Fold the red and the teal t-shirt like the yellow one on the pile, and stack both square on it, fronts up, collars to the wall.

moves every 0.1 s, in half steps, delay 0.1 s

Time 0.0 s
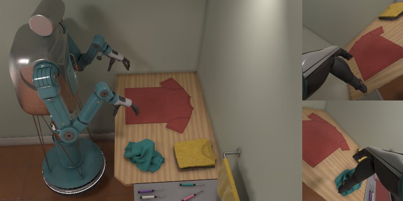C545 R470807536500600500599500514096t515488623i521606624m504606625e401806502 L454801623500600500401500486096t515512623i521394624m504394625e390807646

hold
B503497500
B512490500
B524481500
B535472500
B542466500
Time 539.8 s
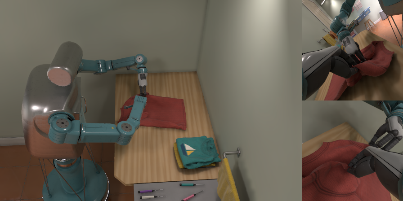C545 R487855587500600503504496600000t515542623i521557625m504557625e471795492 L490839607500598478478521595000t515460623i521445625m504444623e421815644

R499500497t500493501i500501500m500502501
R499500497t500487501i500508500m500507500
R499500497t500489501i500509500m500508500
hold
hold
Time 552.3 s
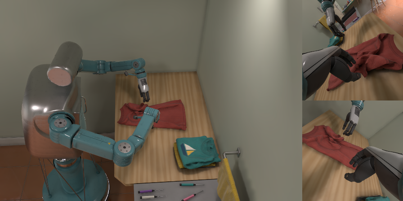C545 R509834541500600501530499595034t515522625i521571625m504571625e474781452 L493842602500600500451501587034t515478624i521429626m504429625e419816644

L499506506500462500500
L499506506500460500500
L500506504500460500500
L500508504500462500500t500499500m500501500
L501508503500462500500
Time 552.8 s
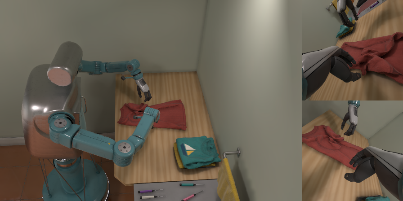C545 R509834541500600501530499595034t515522625i521571625m504571625e474781452 L493844603500600500424500565033t515477624i521430626m504429625e413818645

L501508503500462500500
L499508502500462500500
L499510502500462500500
L500510500500466500500
L500510500500472500500
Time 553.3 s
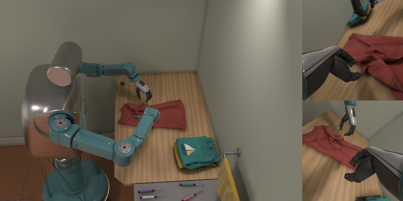C545 R509834541500600501530499595034t515522625i521571625m504571625e474781452 L493846604500600500406500535032t515477624i521430626m504430625e409822643

L500512500500474500500
L500514500500474500500
L500514500500474500500
L499516497500474500500
L498516499502474501500
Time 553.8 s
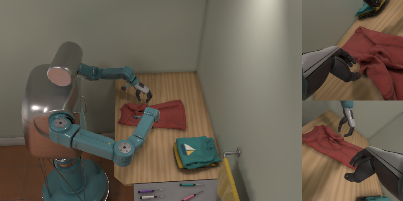C545 R509834541500600501530499595034t515522625i521571625m504571625e474781452 L493849604500600499401500512032t515477624i521430626m504430625e408826639

L500516500502476501500
L500516500500484500500
L500516500
L501516498
L501518498
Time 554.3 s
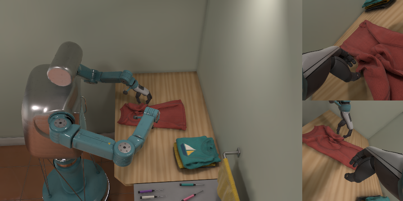C545 R509834541500600501530499595034t515522625i521571625m504571625e474781452 L493854604500600500400500500032t515477624i521430626m504430625e407829636

L500518500
L500516500
L500510500
hold
hold
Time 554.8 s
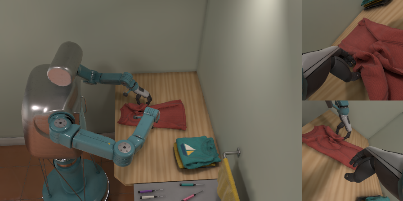C545 R509834541500600501530499595034t515522625i521571625m504571625e474781452 L493857604500600500400500501032t515477624i521430626m504430625e406829636

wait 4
L499502497t500499500i500502500
Lt501495499i500505499m500502499
Lt500498500i500503500m500502500
L501502498t500496500i500505500m500505500
hold
L501502498t500496500m500505500
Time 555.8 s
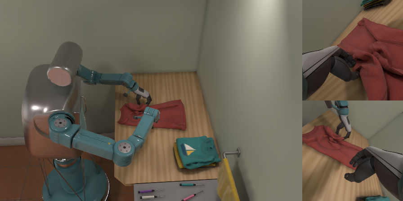C545 R509834541500600501530499595034t515522625i521571625m504571625e474781452 L493857603500600500400500501023t515473624i521435626m504434625e406830635

L501500498t500496499i500504499m500501500
Lt501489497i500508498m500503499
Lt501483495i499512496m500505498
hold
Lt501490497i500507498m500504499
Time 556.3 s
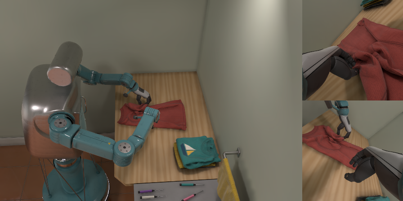C545 R509834541500600501530499595034t515522625i521571625m504571625e474781452 L493857603500600500400500501002t516459621i520445623m504440624e406830635

Lm500503500
Lt501493498i500507498
Lt501492498m500502500
Lt501492497i499508497m500503499
Lt501491497i499509497
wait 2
Li500510497m501502500
Lt501490497
hold
Lt501489496i499510496m500503499
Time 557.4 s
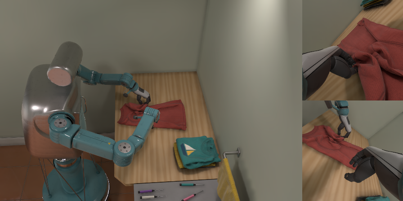C545 R509834541500600501530499595034t515522625i521571625m504571625e474781452 L493857603500600500400500501000t516458622i521445625m504445623e406830635

Lt501489496i499511496
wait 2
Lt501488495
hold
L499498502
L498492508500502500500
L498488512i499512496
L498484515500502500500
L498482515m500502499
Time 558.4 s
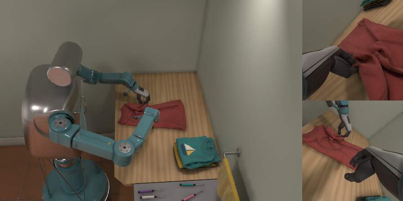C545 R509834541500600501530499595034t515522625i521571625m504571625e474781452 L492856605500600500400500502000t516458622i522445625m504446623e406828637

L498482515500504500500
L497480517m500502500
L497478517500502500500
L498476515500502500500
L497476514502504501500t501487495i498512495m500502499
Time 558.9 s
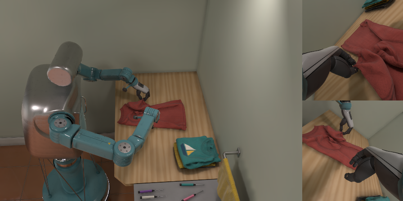C545 R509834541500600501530499595034t515522625i521571625m504571625e474781452 L492850609500600500400500504000t516458622i522446625m504447623e406826640

L497474514500506500500
L496472516500506500500
L496470516500506500500
L495470513500506500500
L496472511500506500500
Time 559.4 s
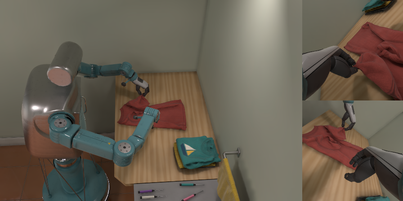C545 R509834541500600501530499595034t515522625i521571625m504571625e474781452 L491843613500600500400500509000t515458622i521445625m504448623e406822645

L495472509500506500500
L495474504500506500500
L496476500500508500500
L497478494500508500500
L497478489500508500500
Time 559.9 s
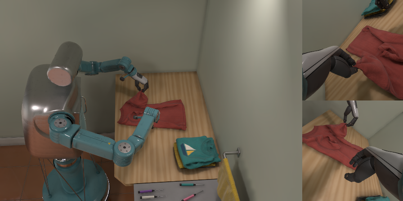C545 R509834541500600501530499595034t515522625i521571625m504571625e474781452 L490836614500600500401500515000t515458622i521445625m504448623e407819647

L496480486500506500500
L497482485500506500500
L498486483500506500500
L497488482499506502500
L498490487
